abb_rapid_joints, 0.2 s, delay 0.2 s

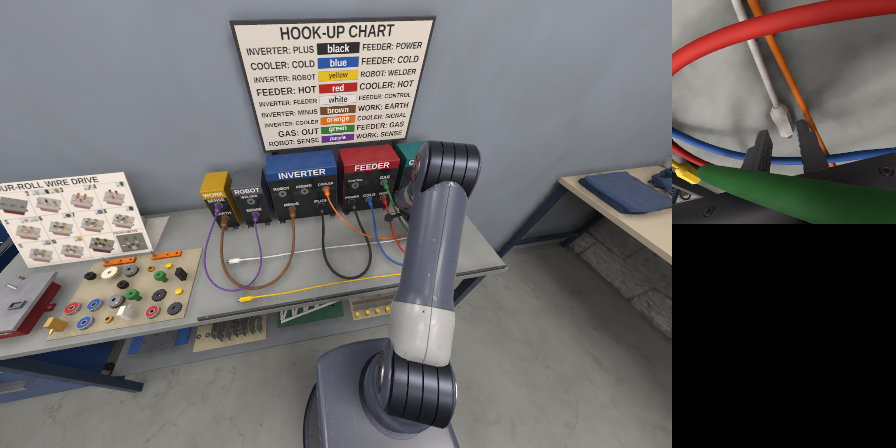R joints 19 54 79 -35 43 94, 536 -259 31, 1 -41 -91, 100 4 0, 29. Torso joints 574. Base. Head -8 48. Camera 20 142 718, 66 -9 -74, -14 -99 0
MoveAbsJ [19.4,54.1,79.4,-34.8,42.7,93.6], vmax, fine, tool0;
g_MoveTo 28.9;
Set_torso [574.3];
Set_base [0.0,0.0,0.0];
Set_head [-8.0,47.9];

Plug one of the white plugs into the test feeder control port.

MoveAbsJ [18.8,55.2,80.0,-35.9,41.5,95.7], vmax, fine, tool0;
g_MoveTo 29.0;
